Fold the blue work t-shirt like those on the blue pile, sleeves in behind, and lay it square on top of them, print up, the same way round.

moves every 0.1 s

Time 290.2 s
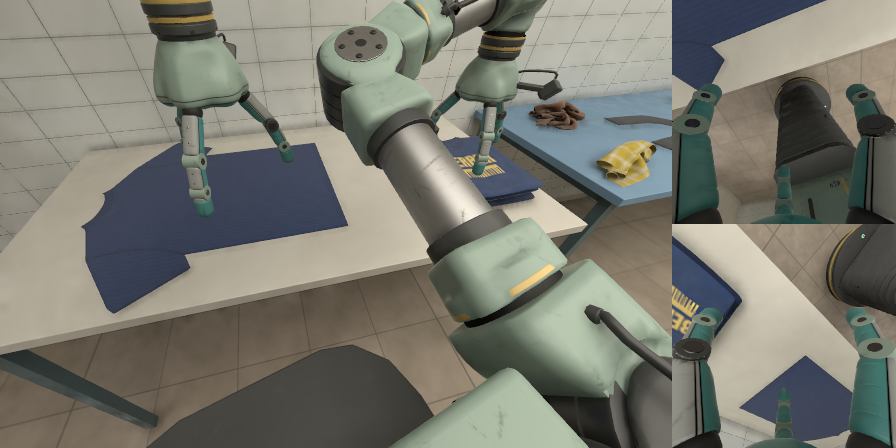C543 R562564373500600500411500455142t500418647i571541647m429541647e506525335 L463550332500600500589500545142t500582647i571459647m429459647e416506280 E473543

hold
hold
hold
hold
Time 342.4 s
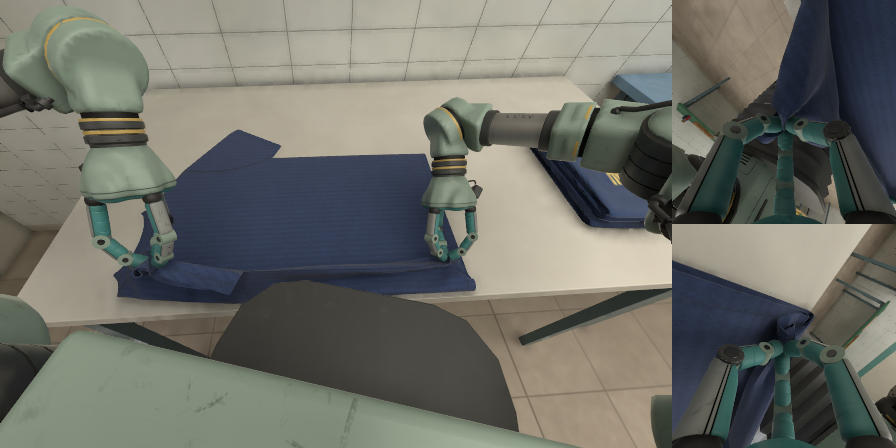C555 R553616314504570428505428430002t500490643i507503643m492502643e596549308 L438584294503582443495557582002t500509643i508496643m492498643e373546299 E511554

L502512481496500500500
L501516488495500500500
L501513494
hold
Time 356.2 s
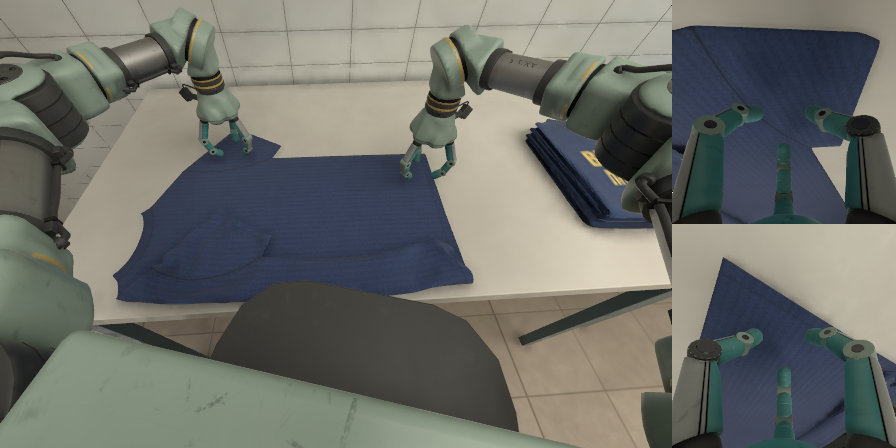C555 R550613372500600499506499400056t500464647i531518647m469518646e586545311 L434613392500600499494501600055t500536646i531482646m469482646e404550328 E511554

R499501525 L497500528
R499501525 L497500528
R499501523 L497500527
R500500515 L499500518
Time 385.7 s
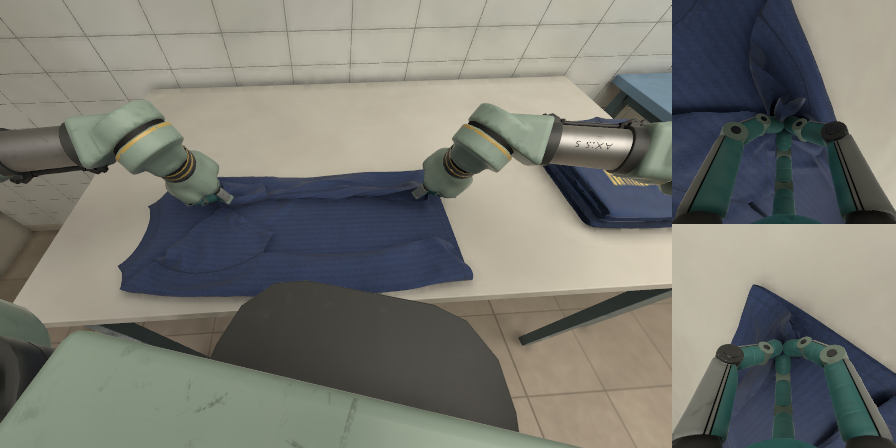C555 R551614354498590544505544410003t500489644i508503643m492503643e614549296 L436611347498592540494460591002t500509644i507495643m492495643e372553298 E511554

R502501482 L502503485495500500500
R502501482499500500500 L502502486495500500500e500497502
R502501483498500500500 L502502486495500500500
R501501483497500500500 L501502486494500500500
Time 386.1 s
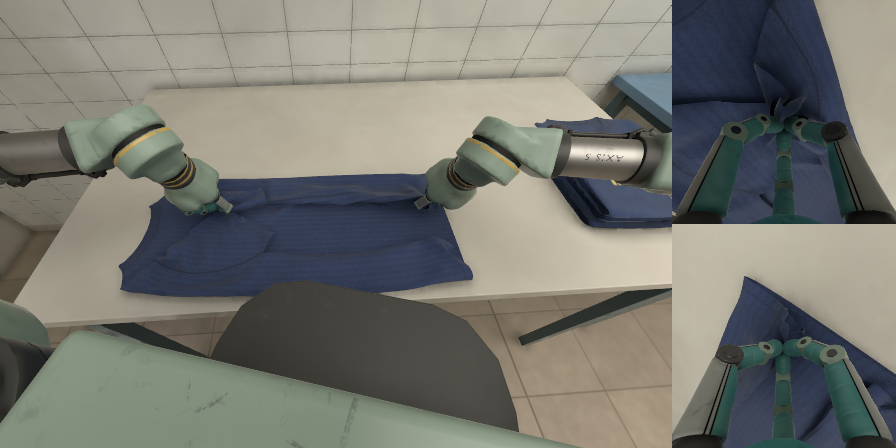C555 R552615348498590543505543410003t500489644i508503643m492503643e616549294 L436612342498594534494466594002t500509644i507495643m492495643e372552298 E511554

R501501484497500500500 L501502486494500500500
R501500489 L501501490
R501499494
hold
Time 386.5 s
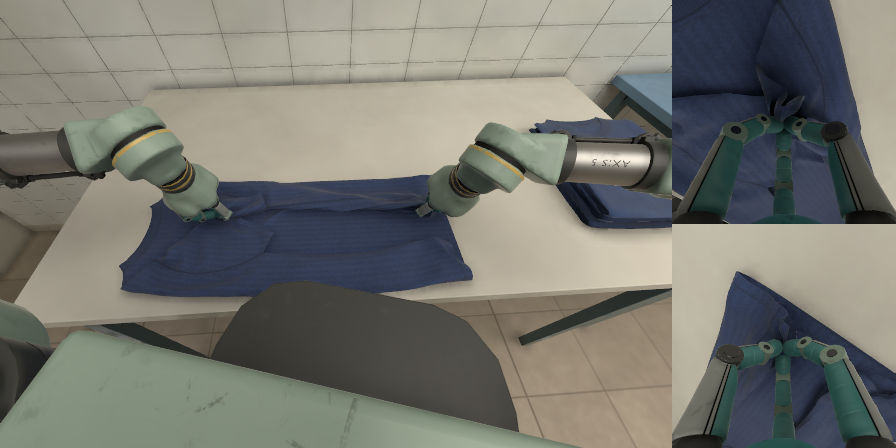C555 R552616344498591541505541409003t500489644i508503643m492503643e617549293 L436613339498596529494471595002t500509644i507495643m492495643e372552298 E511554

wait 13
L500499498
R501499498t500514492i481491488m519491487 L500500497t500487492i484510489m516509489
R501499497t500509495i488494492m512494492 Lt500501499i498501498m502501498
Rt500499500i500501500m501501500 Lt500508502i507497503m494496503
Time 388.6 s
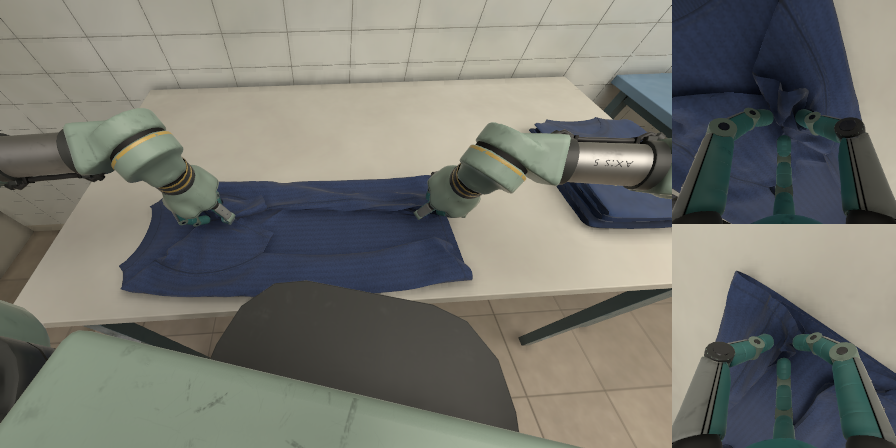C555 R552615344498592540505540409030t500476647i520511646m480511647e617549293 L436614338498596529494471595032t500525646i521488647m479488646e372552298 E511554

R501493498497500500500t500489500i510506500m490506500 L501495499499500500500t500510500i509494500m491494500
R501492498495500500500t500491500i509505500m491505500 L501493499498500500500t500504500i504498500m496498500
R500491499494500499500i507504500m493504500 L501491500498500499500t500510500i509495500m490494500
R500490499492500499500t500497500 L501489502498500499500t500504500i504498500m496498500
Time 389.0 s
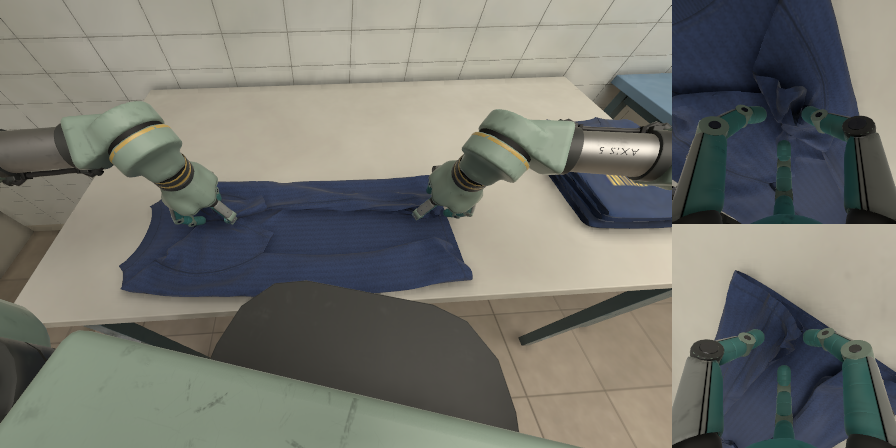C555 R552613343498594535505535407053t500465647i530517647m470517647e617547293 L437612338498596527494473596049t500533646i528484647m472484647e372552298 E511554

R500489501492500499500 L502488505497500500500t500511500i510494500m491494500
R500488502492500500500 L503487509497500500500t500503500i504498500m497498500
R501487504492500500500 L506487515496500500500t500510500i509495500m491495500
R501487505492500500500 L507488520495500500500t500510500i509495500m491495500
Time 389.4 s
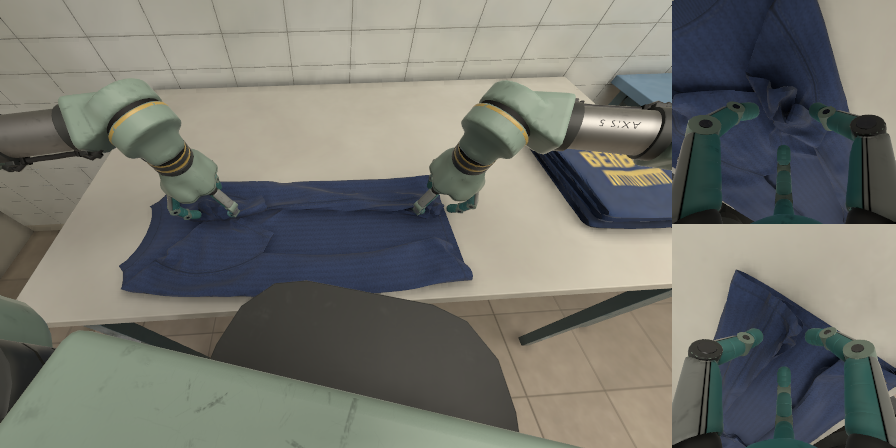C555 R552609344499597526506526404056t500464647i531518647m469518647e614543295 L437608341499597524494476597067t500542647i536479647m464479647e373550301 E511554

R500488506492500500500 L508491526495500500500
R499490506493500500500 L509495529495500500500
R500491507494500500500 L509498532496500500500m498499500
R500492507495500499500 L509500532497500500500
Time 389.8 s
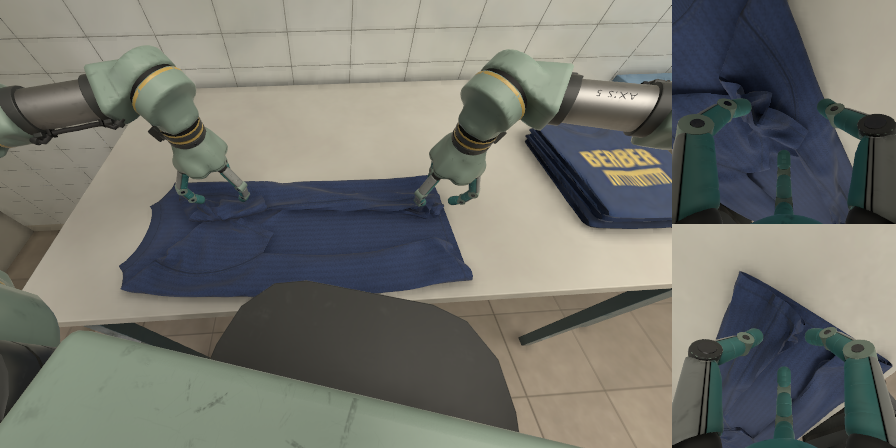C555 R552606346499599517506517402056t500464647i531518647m469518647e611540297 L440606351499599517494483598084t500550646i543475647m457475647e379549308 E511554

R500494508495500499500 L507503531498500500500
R500495507495500499500 L505504527498500500500
R500497504 L503503518e511499511
Le508497507
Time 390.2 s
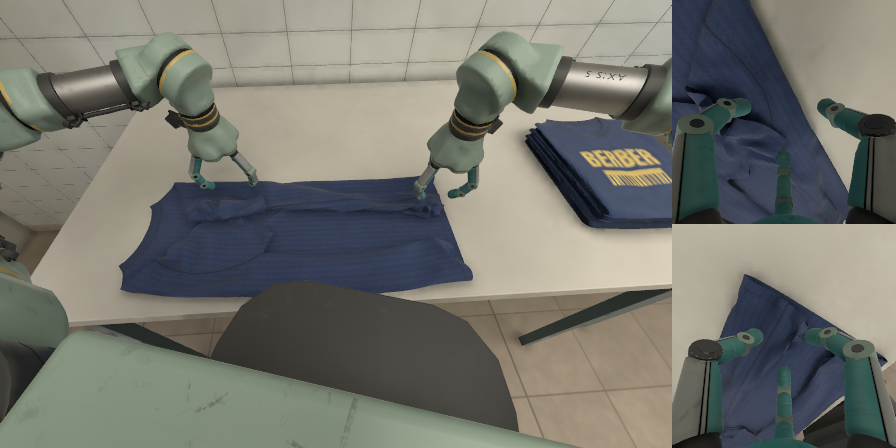C555 R552604349500599510506510401056t500464647i531518647m469518647e608538299 L442608361499599514494486599084t500550646i543475647m457475647e385549313 E511554

hold
L501498498500500500500
hold
hold
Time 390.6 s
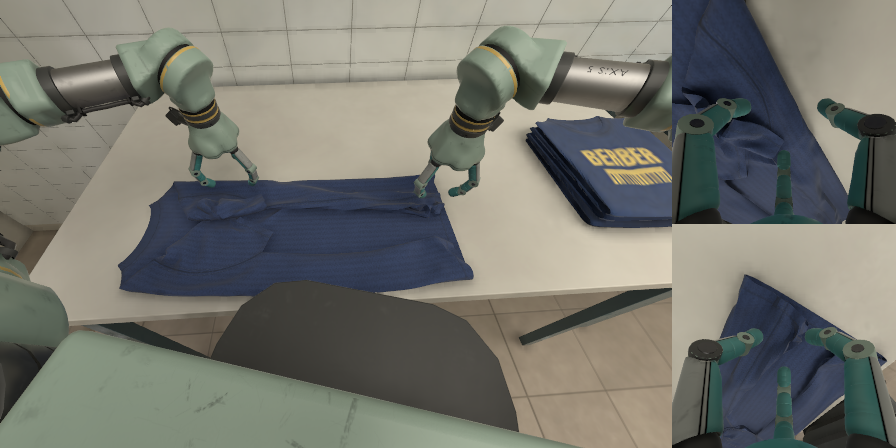C555 R552603349500599510506510401056t500464647i531518647m469518647e607538299 L442607362499599514494486599084t500550646i543475647m457475647e385547314 E511554

hold
hold
R501499499
hold
R501500499
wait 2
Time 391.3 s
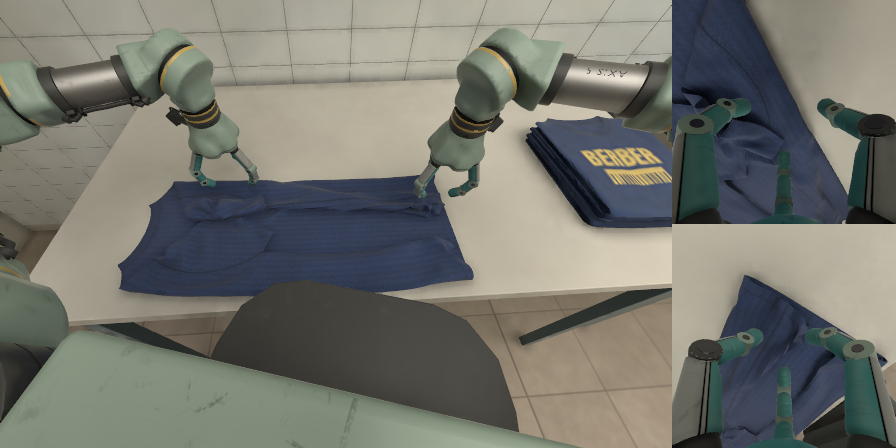C555 R552604349500599510506510401056t500464647i531518647m469518647e607538299 L442607362499599514494486599084t500550646i543475647m457475647e385547314 E511554

hold
L496504506t500502500i502499500m498499500
L492509513
L491514516t500501500
L493516512
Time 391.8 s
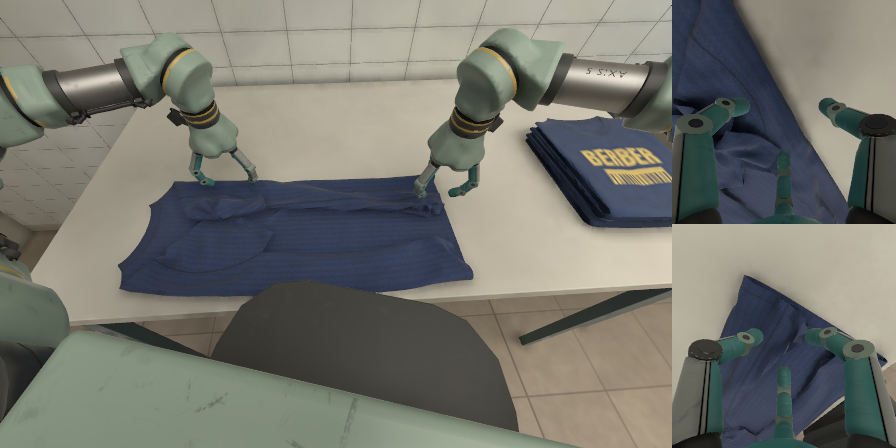C555 R552604349500599510506510401056t500464647i531518647m469518647e607538299 L440610366499599513494487599088t500552646i545474647m455474647e385549314 E511554

L496516505
L497514497
L499509490
L501505485
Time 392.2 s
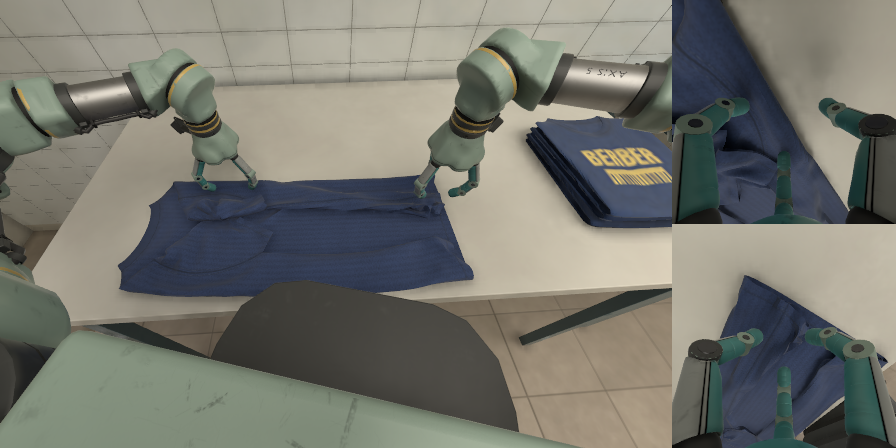C555 R552604349500599510506510401056t500464647i531518647m469518647e607538299 L439615367499599513494486599088t500552646i545474647m455474647e385551313 E511554

L502501481
L502499478
L502498476
L502499475
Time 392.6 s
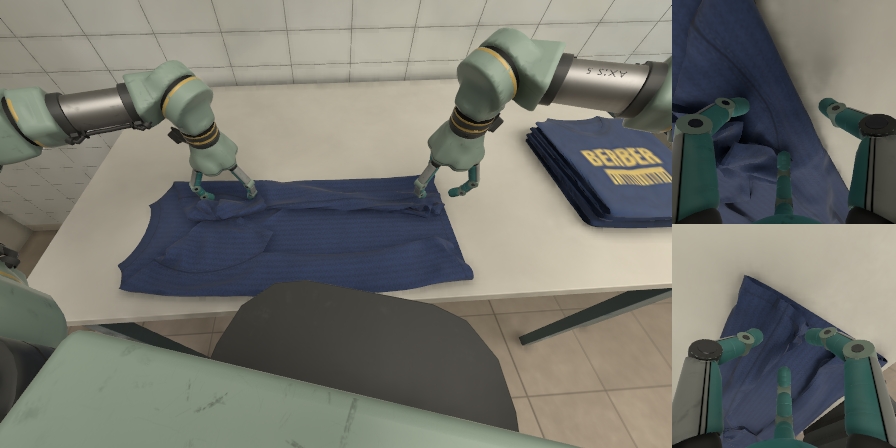C555 R552604349500599510506510401056t500464647i531518647m469518647e607538299 L439616360499599514494486599088t500552646i545474647m455474647e382552311 E511554

L502499474
L502499474
L502498474
L502497474
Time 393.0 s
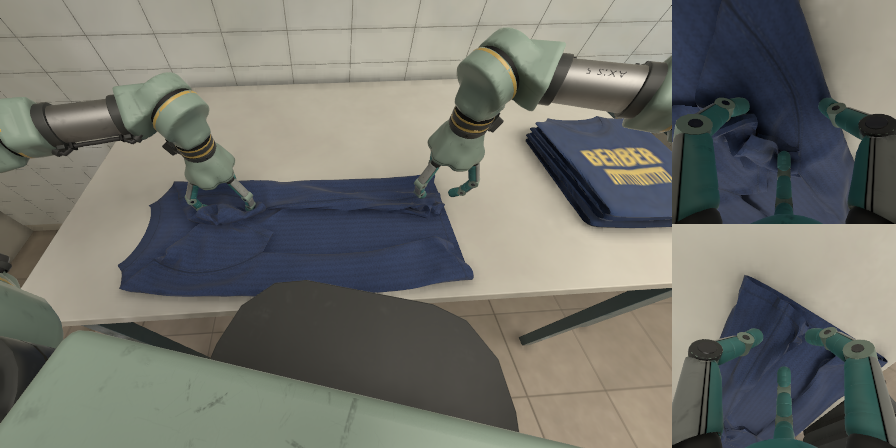C555 R552604349500599510506510401056t500464647i531518647m469518647e608538299 L440616352499599514494486599088t500552646i545474647m455474647e379552308 E511554

L502497473
L502498473
L502498474
L502498474
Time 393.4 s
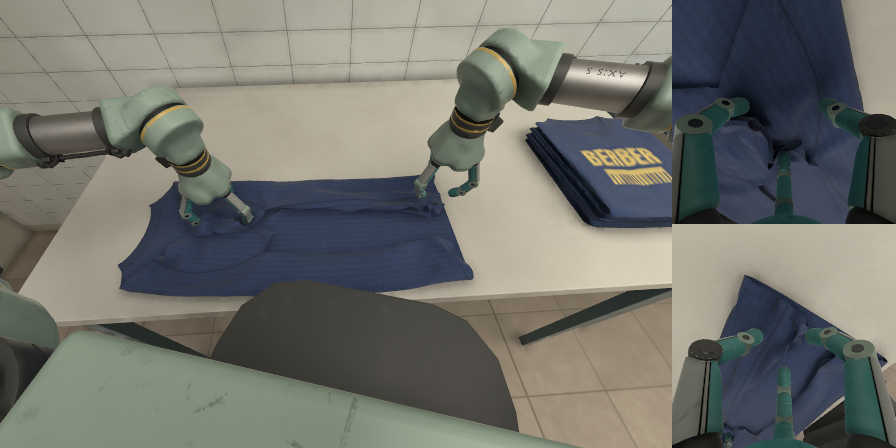C555 R552604349500599510506510401056t500464647i531518647m469518647e607538300 L440616341499599514494486599088t500552646i545474647m455474647e377552305 E511554

L502498474499500500500
L502498474498500500500
L503498475497500500500
L503498475497500500500
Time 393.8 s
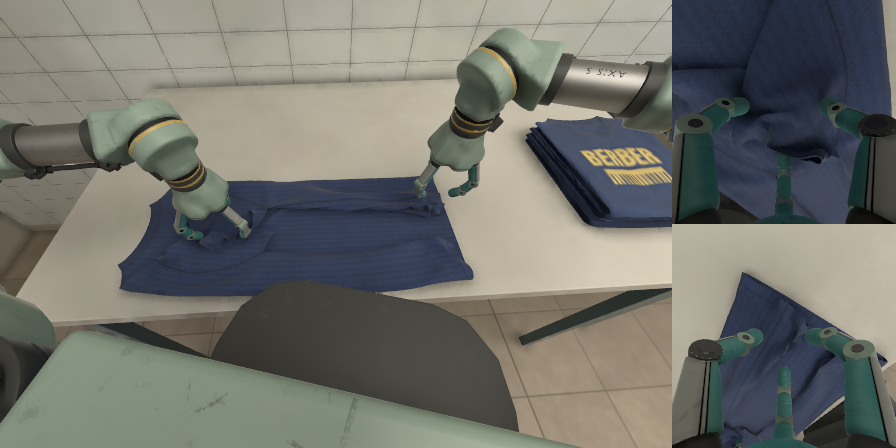C555 R552604349500599510506510401056t500464647i531518647m469518647e607538300 L441616333499599512494488599088t500552646i545474647m455474647e375553303 E511554

L502499475496500500500
L501499475496500500500
L502499476496500500500
L502498478496500500500
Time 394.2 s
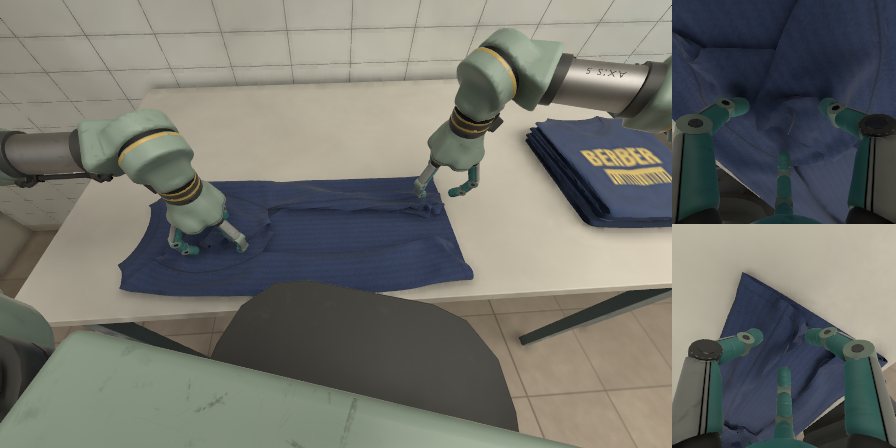C555 R552604349500599510506510401056t500464647i531518647m469518647e607538300 L441616324499600508494492599088t500552646i545474647m455474647e374553301 E511554

L502497480496500500500
L501495483495500499500
L501490486495500499500e499494500
L501485491496500500500
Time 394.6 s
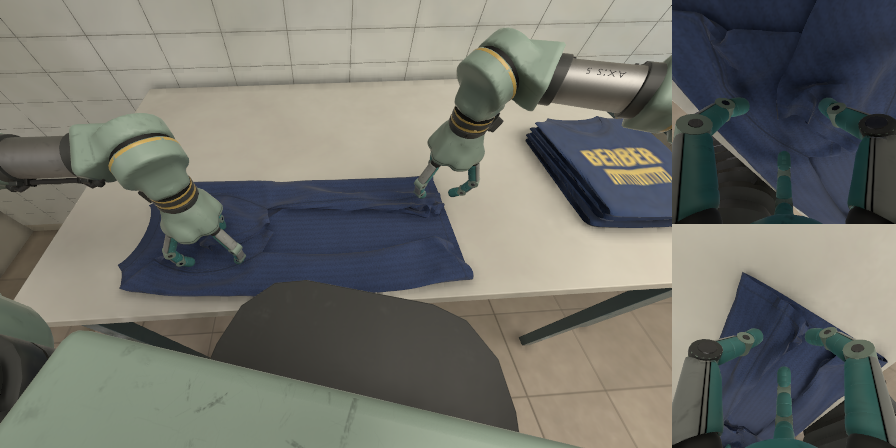C555 R552604349500599510506510401056t500464647i531518647m469518647e607538300 L442615318500600502494498600088t500552646i545474647m455474647e373553300 E511554

L501479497
R501499499 L501475504499500500500
L501470511
L500470516
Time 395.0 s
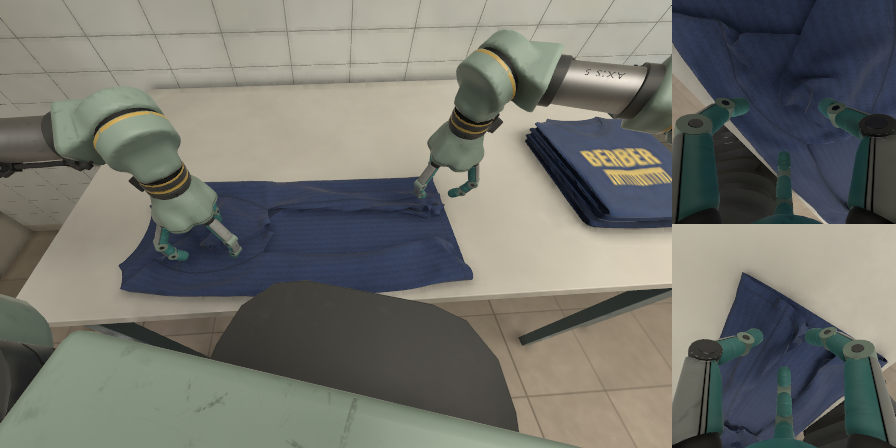C555 R552604349500599510506510401056t500464647i531518647m469518647e607538300 L442607318500600500494500600088t500552646i545474647m455474647e374549301 E511554

L500478513
hold
hold
hold
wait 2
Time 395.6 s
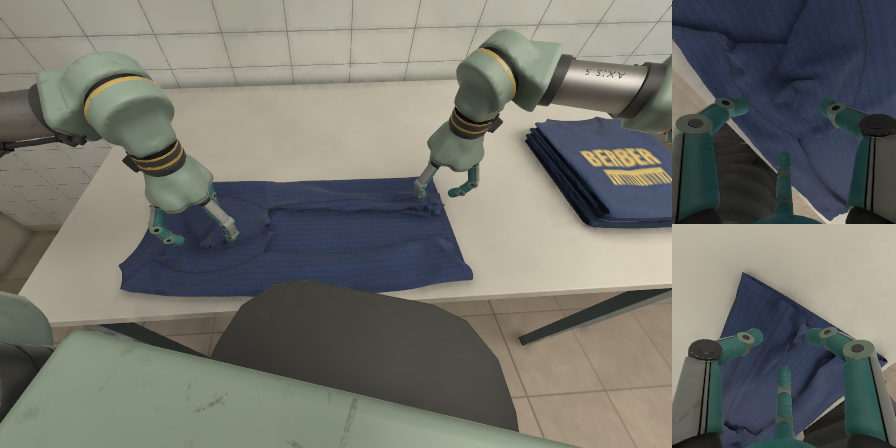C555 R552604349500599510506510401056t500464647i531518647m469518647e607538300 L441602322500600500494500600088t500552646i545474647m455474647e374547302 E511554

hold
L501500499
hold
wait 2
R501499495500502501500t500496500i503502500m497502500 L506498502500503500500t500496500i496502500m504502500
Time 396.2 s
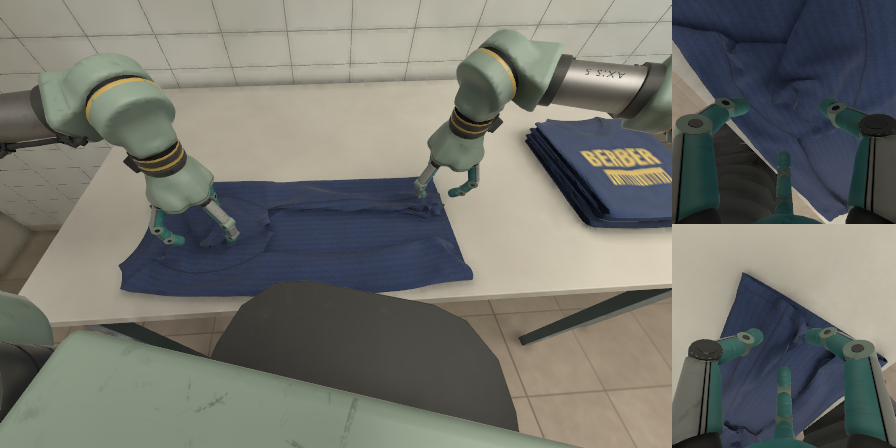C555 R552604349500599510506510401056t500464647i531518647m469518647e607538300 L441602322500600500494500600088t500552646i545474647m455474647e374547302 E511554

R501498491500504501500t500495500i504503500m496502500 L512498506500506500500t500493500i494503500m506503500
R502498487499506501500i504502500m496502500 L518498510500508500500t500493499i491505499m509505499
R503499486499507500500 L521498512500509500500t500498500i498501500m502501500
R503499484499508500500 L523498514500511500500t500495500i496502500m504502500
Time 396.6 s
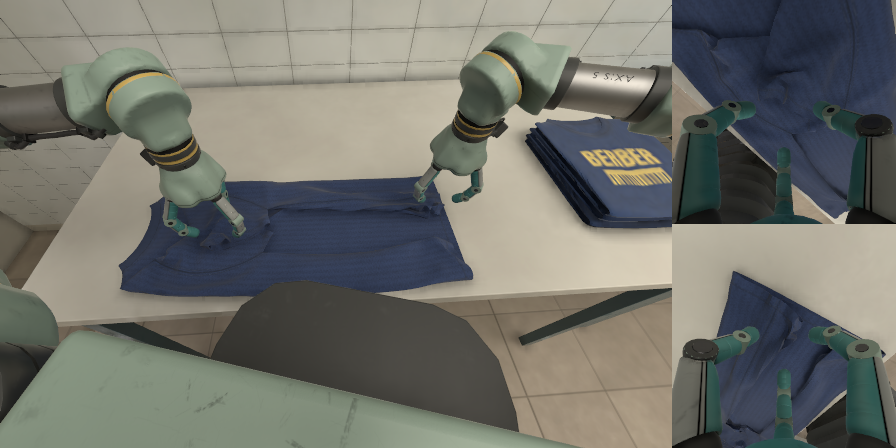C555 R552604346500600510500510400065t500460647i535520647m465520647e609538298 L446602325500600500502500600073t500545646i538478646m462478646e379546307 E511554

R502499483500508500500 L526497515500512500500t500493500i491505499m509505499
R502498482500509501500 L528497516500513500500t500483496i479512494m521512494
R503498482499510501500 L530497517501514500500t500497500i496502500m504502500
R503499481499511501500 L532498518501515500500t500504501i506496502m493496502
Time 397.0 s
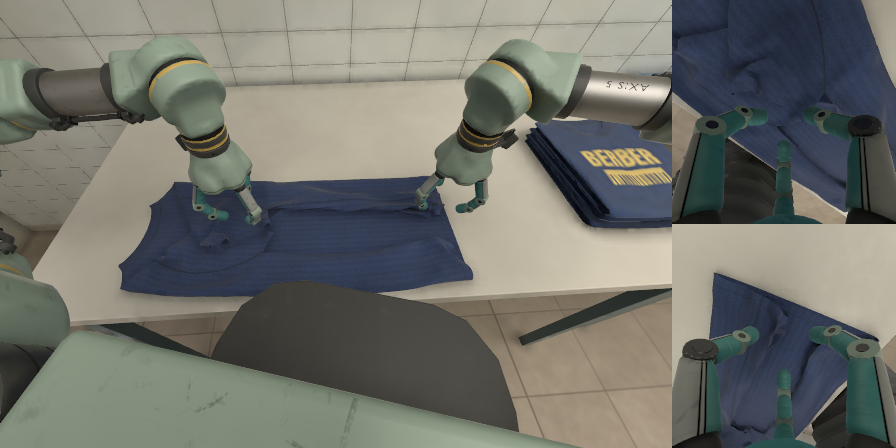C555 R553604340500600509489509401066t500459647i535520647m465520647e612539296 L456602331500600499518501598044t500533644i525486644m475486644e388545316 E511554

R502499480499511501500 L534498518501516500500t500508502i511494503m489494503
R502499479499511501500 L536498519500516500500
R503499479499512500500 L537498519500517500500
R503499480499513500500 L538498519500518500500
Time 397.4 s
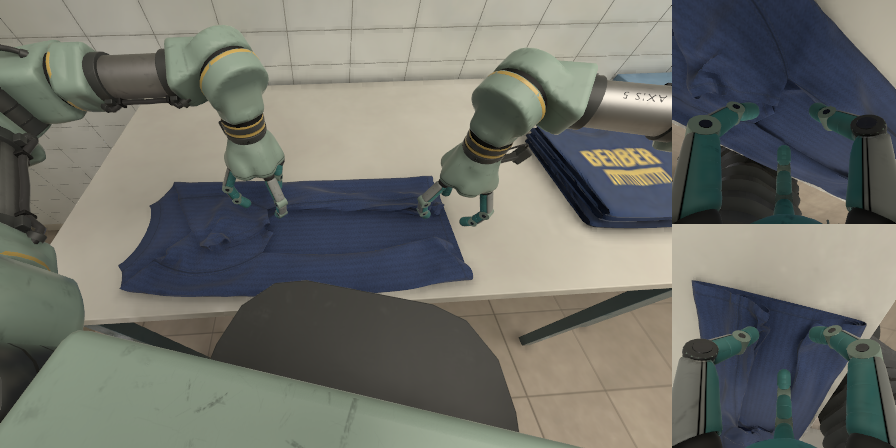C555 R554604333501600508475508404066t500459647i535520647m465520647e615539294 L468601338499600499537501593065t500541646i535480646m465480647e400543325 E511554

R503500481499513500500 L539498518501519499500
R503500481499513501500 L540499518501519499500
R502500481499514501500 L541499518501519499500
R502500481499514501500 L542500517500519500500
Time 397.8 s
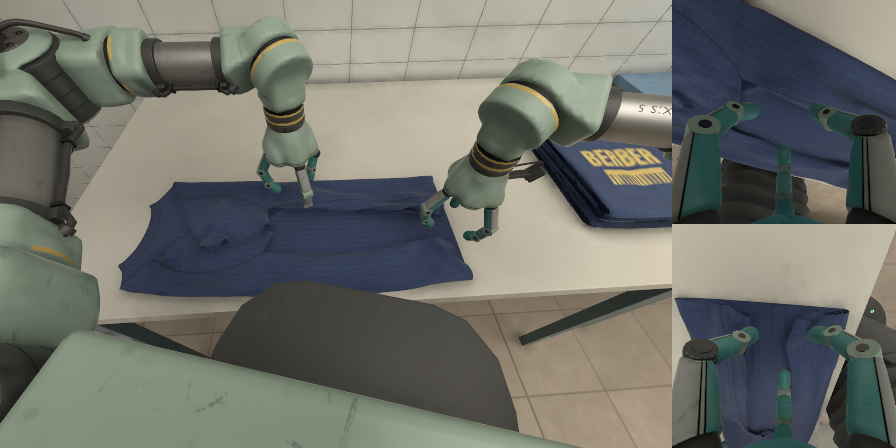C555 R555604326501600507459507409066t500459647i535520647m465520647e617541292 L482601345500600500558500582066t500541646i535480646m465480647e413542332 E511554

R502500482498514501500 L542500517500520500500
R503500483498514501500 L542501516501520500500
R502500484499514501500 L542501515501520499500
R502501486499514501500 L543501514501520499500
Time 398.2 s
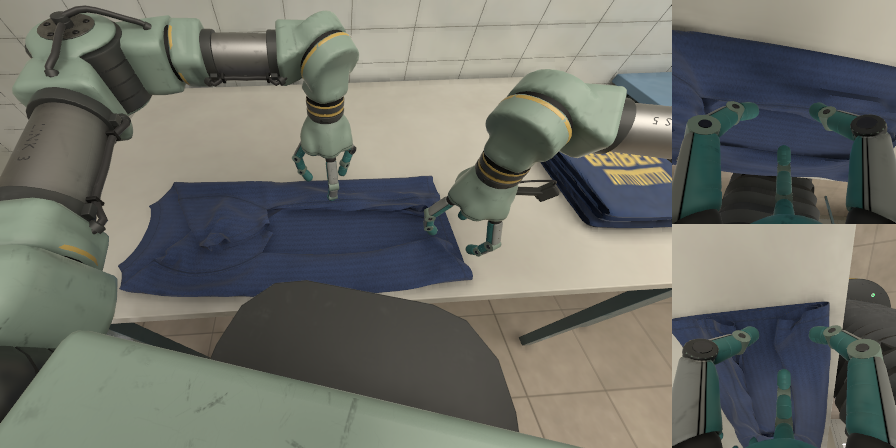C555 R555605320501600505444505418066t500459647i535520647m465520647e619542290 L497602352500600500576500565066t500541646i535480646m465480647e429540336 E511554

R502502486499514500500 L542502513500520500500
R502502488499514500500 L542502512501520500500
R502501488499514501500 L541503511501519500500
R501501490499514501500 L541503510501519499500
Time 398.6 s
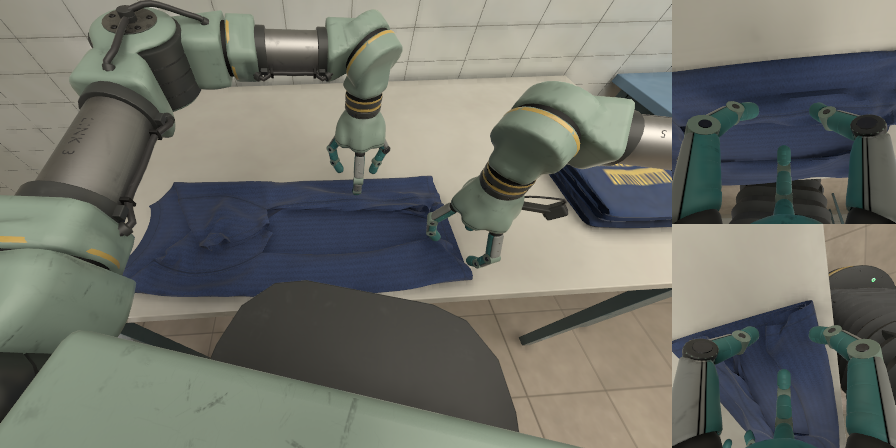C555 R556606316501600504430504429066t500459647i535520647m465520647e621544288 L513603356499600500590501544066t500541646i535480646m465480647e445540338 E511554

R501502490499514501500 L540504509500519499500
R501502492499513500500 L539504508500518499500
R501502493499513501500 L537504507500518499500
R501502494499512501500e501503498 L536503506501517500500
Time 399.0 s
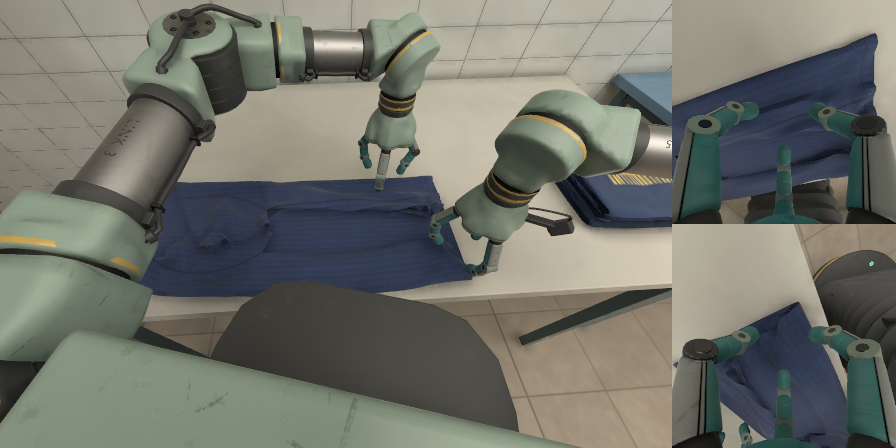C555 R557607313501600502419502441066t500459647i535520647m465520647e622547287 L527605360500600499597500523066t500541646i535480646m465480647e460540337 E511554

R501502494499512501500 L534504506501517500500
R500502495499511500500 L533504504501515500500
R500502496499510500500 L531504504500515499500
R500502497499510500500 L529503503500514499500
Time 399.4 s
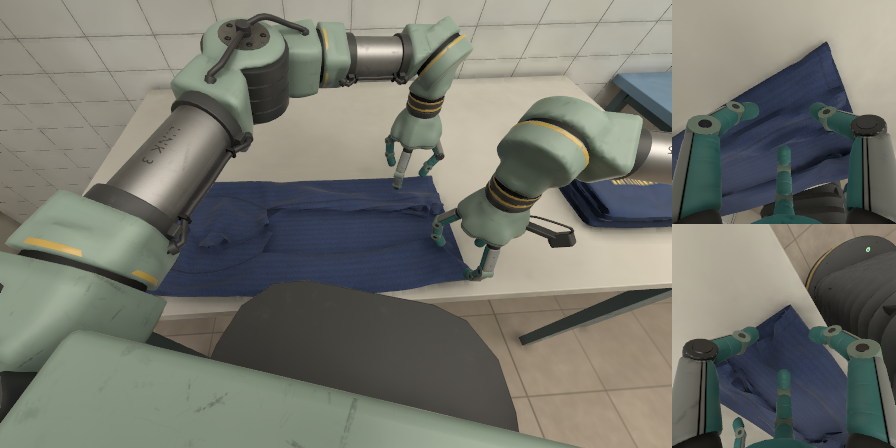C555 R557608312500600501412501453066t500459647i535520647m465520647e622548287 L539607362499600500600501503066t500541646i535480646m465480647e475542334 E511554

R500501498499509500500 L527503503500513499500
R500501499500509500500 L524503501501511499500
R500501499500508500500 L522502501501510500500
R500501498500507501500 L519501500501510500500
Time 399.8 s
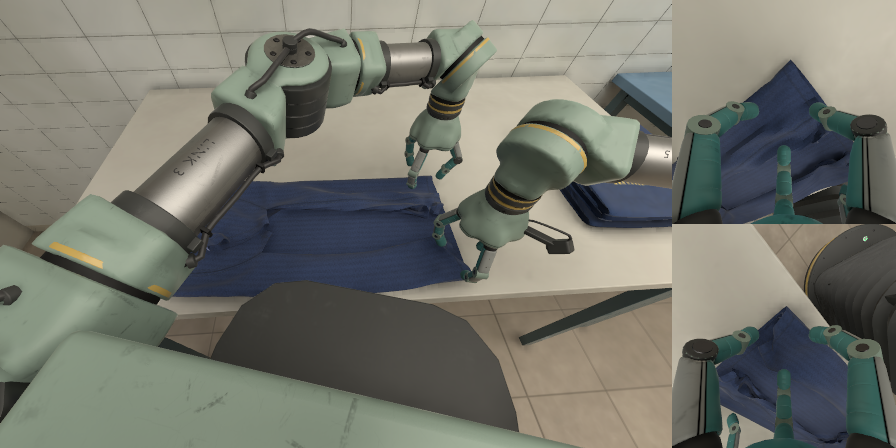C555 R558609311500600501407501464066t500459647i535520647m465520647e623549286 L549609363500600500599500488066t500541646i535480646m465480647e486544330 E511554

R499500498499505501500 L516501500501508500500
R499500499499503500500 L509501499500505499500
L503500499
hold
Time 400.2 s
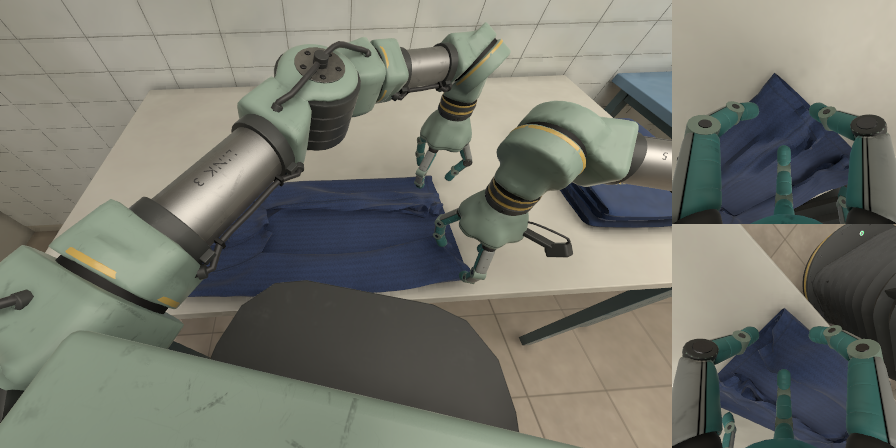C555 R558609311500600499405500468066t500459647i535520647m465520647e622550286 L553609364500600500598500480066t500541646i535480646m465480647e493545327 E511554

hold
hold
hold
hold
R498498499 L497498498
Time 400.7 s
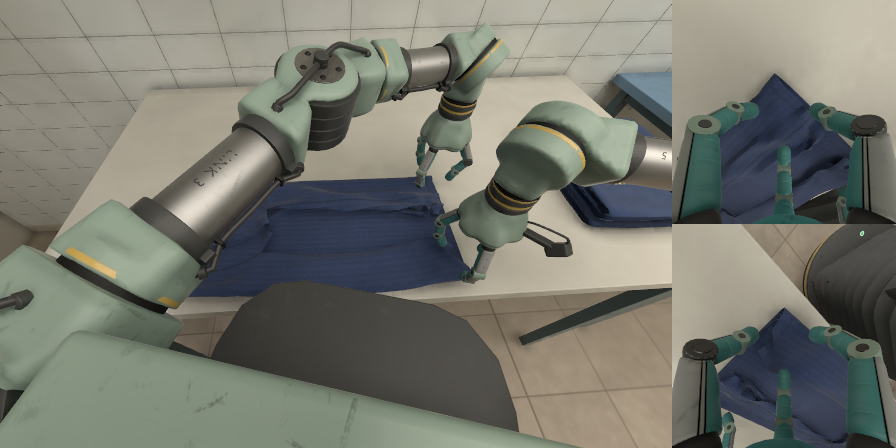C555 R558609311500600499405500468066t500459647i535520647m465520647e623550286 L554609364500600500598500480066t500541646i535480646m465480647e493545327 E511554

L496498498
hold
R498498499
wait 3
R499503499 L498503501
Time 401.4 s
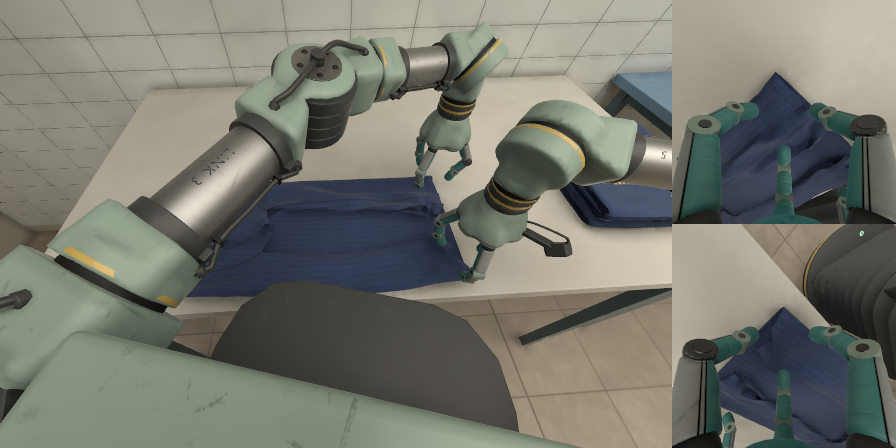C555 R557609311500600499405500468066t500459647i535520647m465520647e622550286 L553609364500600500598500480066t500541646i535480646m465480647e492545327 E511554

R499508498 L498508504
R499513498 L498513506
R500515498 L498515505
R500516498 L498516504
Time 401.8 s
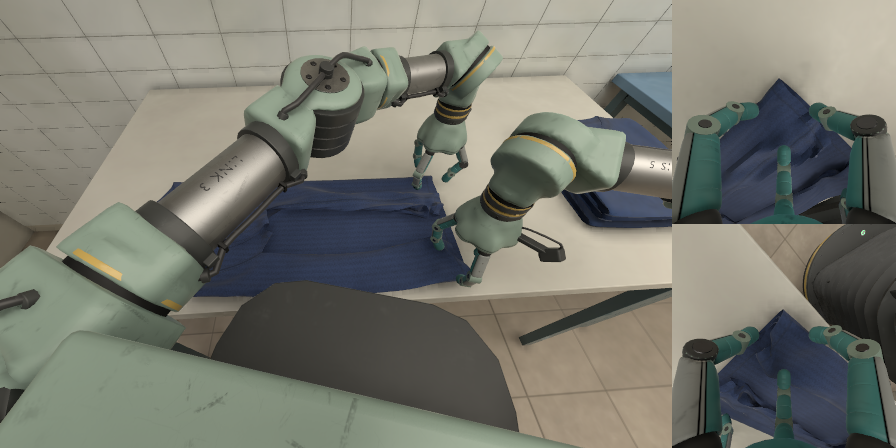C555 R557613311500600499405500468066t500459647i535520647m465520647e623552286 L553613366500600499598500480066t500541646i535480646m465480647e494548326 E511554

R499516498 L497515502501500500500
R499514499 L498513500
R499512499 L498512498
R499509499 L498509498
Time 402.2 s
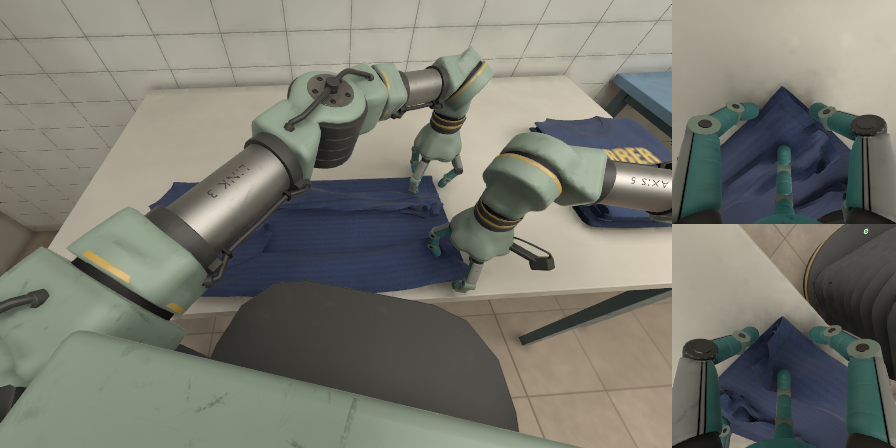C555 R558618311500600499405500468066t500459647i535520647m465520647e623556286 L553618367500600500598500480066t500541646i535480646m465480647e495552325 E511554

R499507499 L498506498
R499504499 L498503498
R499503499 L498503498
R499503499500500500500
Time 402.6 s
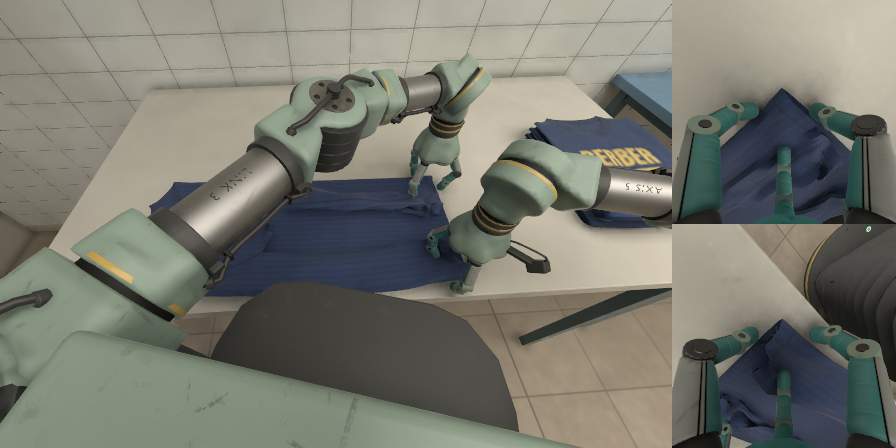C555 R558621311500600500405500468065t500459647i535520647m465520646e623558286 L553620367500600500598500480065t500541646i535480646m465480646e496553325 E511554

hold
Rm499501501
hold
Lm499499501
Rt500503500i498499500m501500501 Lt500497500i497501500m502501501
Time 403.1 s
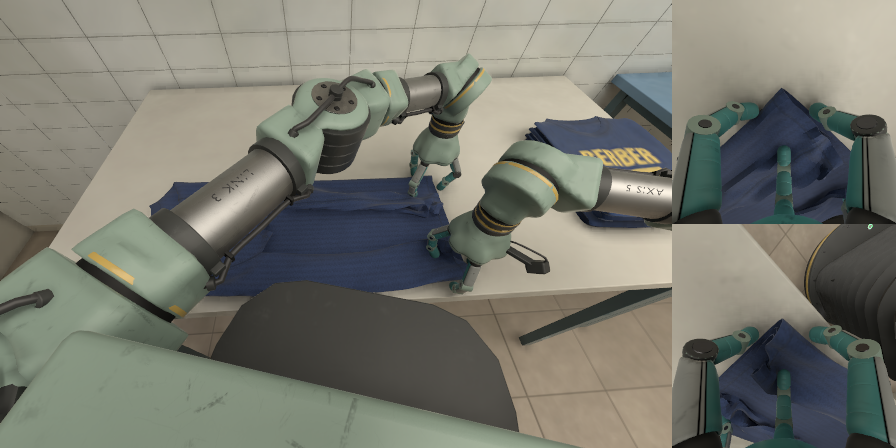C555 R558621311499600501405499468065t500459647i535520647m465520646e623558286 L553621367500600500598500480065t500541646i535480646m465480646e496553325 E511554

R499502499t500505499i493496499m506497500 L498502498t500494499i492504498m507504499
R498502500t500503500i497499500m502499501 L497502497t500498500i498501500m502501501
R498502501t500505499i495497499m506497499 L497501497t500496499i495503499m505503499
R498502501t500511497i487493496m514492496 L497501497t500487497i484509495m516510496
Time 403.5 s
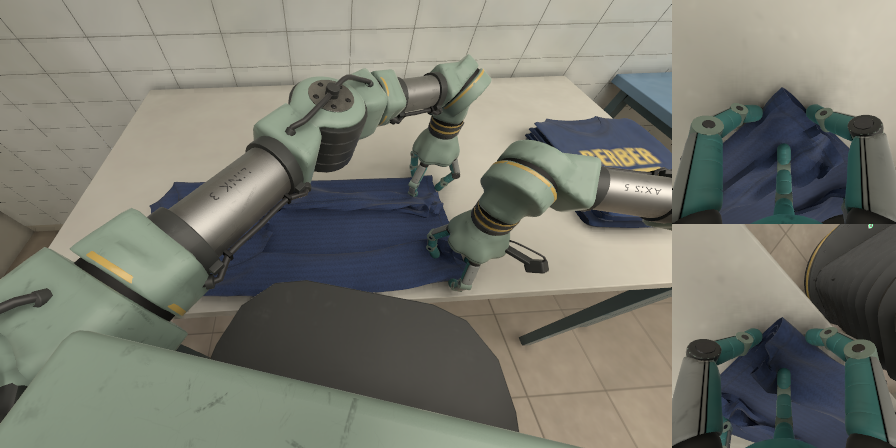C555 R557621312499600501405499468056t500464646i531518646m468518646e623558286 L553621366500600500598500480056t500537646i531482646m469482645e495553326 E511554

R498502501t500503500i498499500m503498501 L498501497t500478493i474516489m526515490
Rt500503500i496498500m503498501 L497500497t500478492i474515487m526515488
R498500500t500511497i487492495m512493496 L497499496t500484495i483510492m518510492
R498501501t500521492i475485488m522487490 L497498496t500495501i496502501m505503500
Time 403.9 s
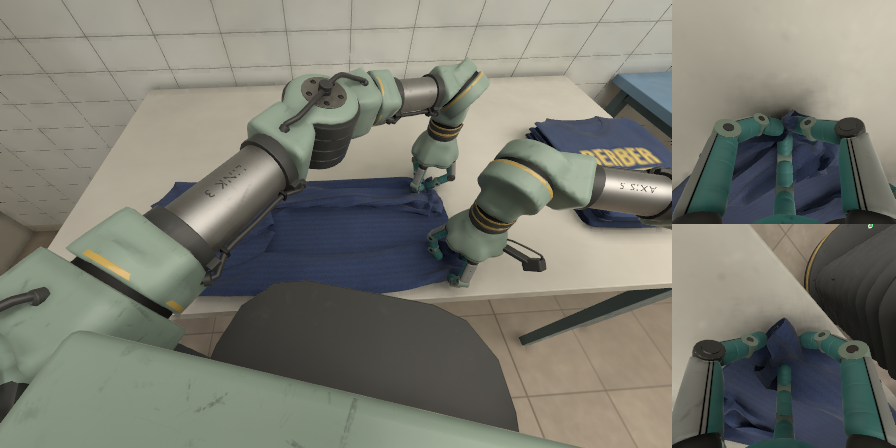C555 R557621312499600501405499468037t500473645i522513644m477513644e622558287 L552621365500600500598500480006t500514639i508496637m490496638e493553327 E511554

R498501501t500521491i475486486m524486488 L497499496t500501503i501499504m501499503
R498500502t500515494i483490491m517490491 L497499496t500501502i501498504m500499503
R497498501t500507499i491496497m509495497 L497499496t500503502i503497504m497498503
R497498502i492496498m508496498 L497499496t500504502i506496504m494496504
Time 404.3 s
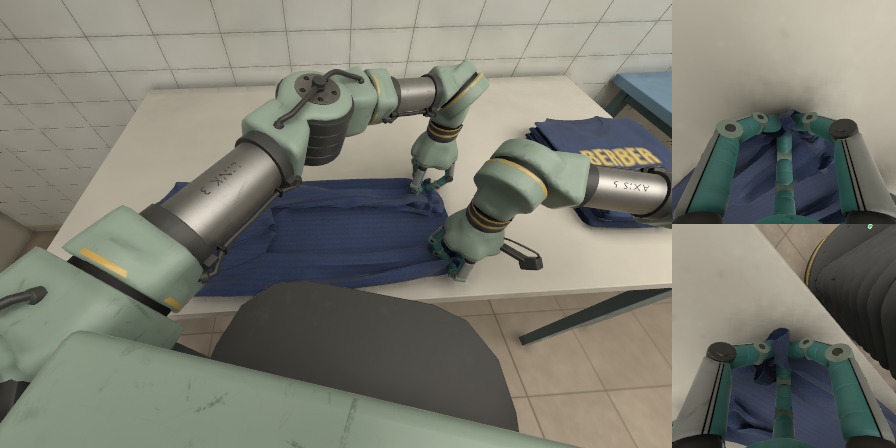C555 R556622313500600500405500468007t500487641i508504639m490505639e621558288 L552621365500600500598500480010t500515643i511494642m489494642e491552328 E511554

Rt500507498m509495497 L497499496t500506503i509495504m491494505
R498499502t500507499i493497499m507496499 L497499496t500504503i505497503m494496504
R497500502t500505500i496499501m504498501 L497500496t500501501i499501500m499499501
R497500502i495498500m505498500 L497501495t500494498i490506496m507504497
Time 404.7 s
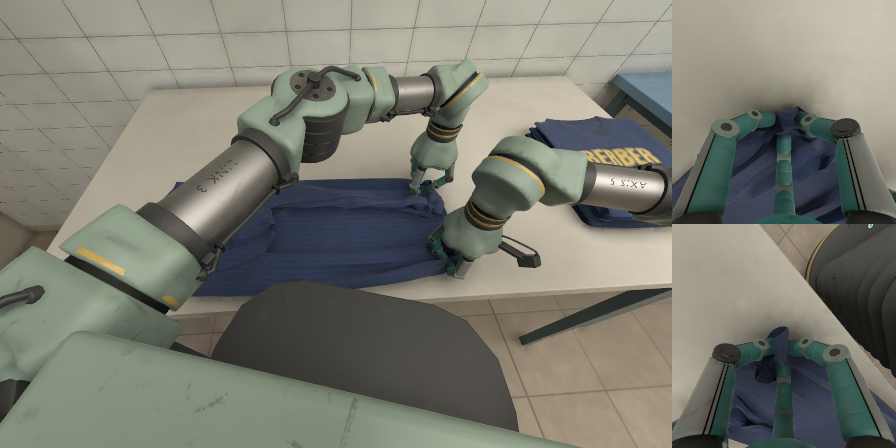C555 R556621314500600500405500468007t500487644i509504642m490506642e621558288 L551621364500600500598500480021t500519646i517490646m486491645e490552329 E511554

R497500502 L497501495t500486494i480511489m516509491
R497500502t500507497i493497497m506496497 L497501496t500481490i475514483m522513485
R497501503t500513494i485492491m514492492 L497500496t500484491m520511486
R497501502t500519489i478488484m521488485 L497499496i480510486
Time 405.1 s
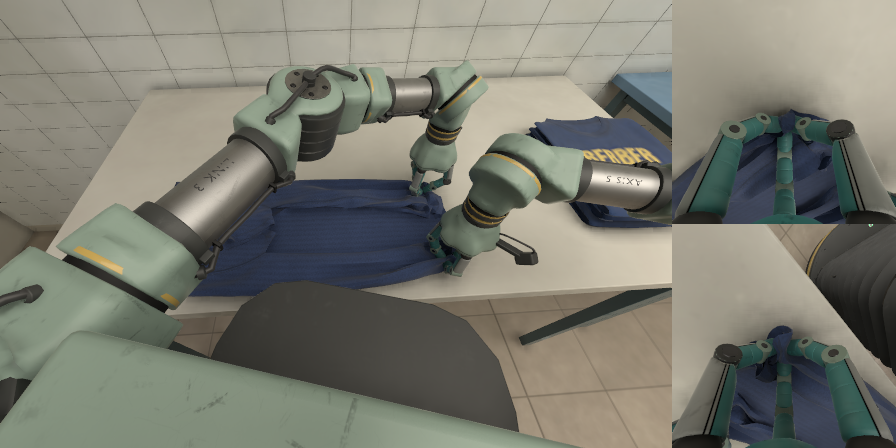C555 R555621315500600500405500468007t500487645i509505643m491506643e620558289 L551621363500600500598500480004t500512643i508496642m491496642e489552329 E511554

R497501502t500519489 L497499496t500485492
R497501502i478488484m521487485 L497499496
Lm520511486
Lt500485491i480511486
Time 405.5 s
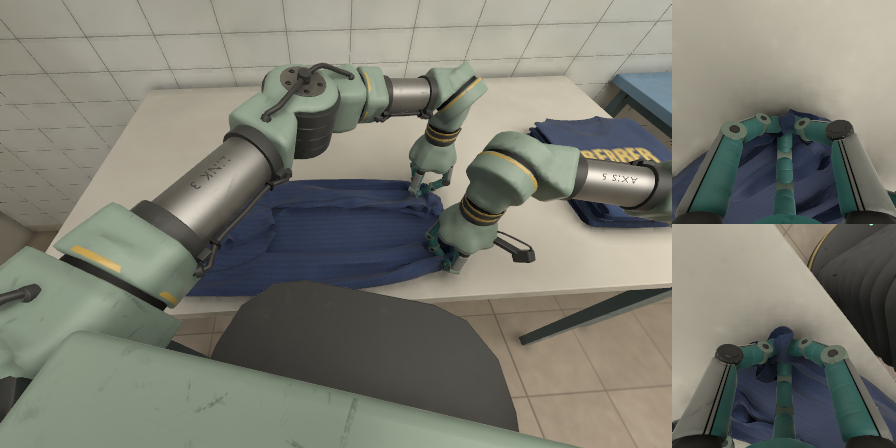C555 R554621316500600500405500468006t500488644i508504643m491506643e619558290 L550621362500600500598500480004t500511643i508496642m491496642e487551330 E511554

hold
Rt500519489
Lt500484491m521511486
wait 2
R493493498 L493492499500500499500i479511485m521511485
R487484497500500499500 L486484499500500497500
R481477497500500498500 L480477500500500495500
